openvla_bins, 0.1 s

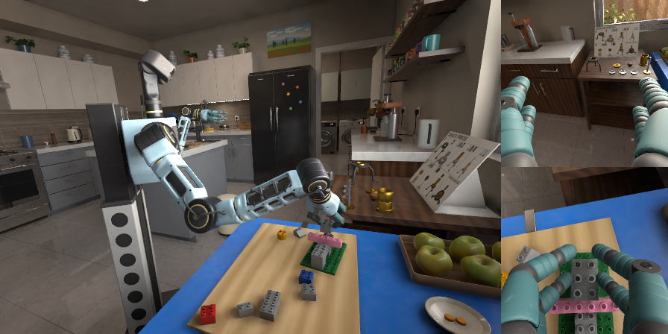R 239 155 707, 41 60 69, 83 8 -56, 15, tips 19 -16 131, 19 15 131, -19 21 132, -19 -21 132. L -167 -297 1391, 98 16 -10, -15 36 -92, 112, tips 19 66 131, 19 -66 131, -19 -66 131, -19 66 131. Base. Camera 439, -6 -97 -23

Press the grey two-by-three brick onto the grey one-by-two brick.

128 129 128 128 127 128 34 128 128 128 128 128 128 128 127 127 128 129 128 128 128 128 128 128 128 255 128 128 128 128 128 128 128 128 128 128 128 128 128 128 128
